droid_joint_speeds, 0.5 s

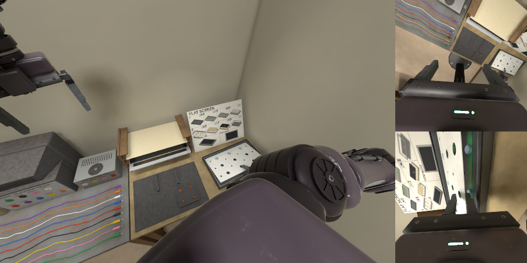R joints -63 57 -16 88 46 2 -17, 196 -530 53, 77 -25 -59, -56 19 -81, 22. L joints 148 -6 -135 67 -77 71 146, 512 23 603, 0 0 -100, 0 -100 0, 110. Torso joints 921. Base. Head -43 47. Camera 112 -58 805, 50 -46 -73, -68 -73 0

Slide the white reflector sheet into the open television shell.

[-0.09, 0.58, -0.34, 0.19, 0.06, -0.39, 0.42, 0.80, 0.00, 0.02, 0.02, 0.02, -0.01, -0.02, 0.01, 0.00, 0.001, 0.000, 0.000, 0.000, 0.00, 0.00]
